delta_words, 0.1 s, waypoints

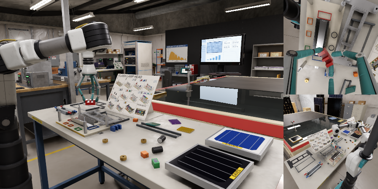R -298 226 1106, 1 100 0, 88 -1 47, 41, tips 0 -35 199, 8 4 193, -31 20 200. Base. Camera 374, 0 18 98, 100 2 0

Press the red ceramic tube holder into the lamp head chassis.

R left 111 down 22 away 49 ccw 33 close 16t500518496i500500500m517475493 B501500500
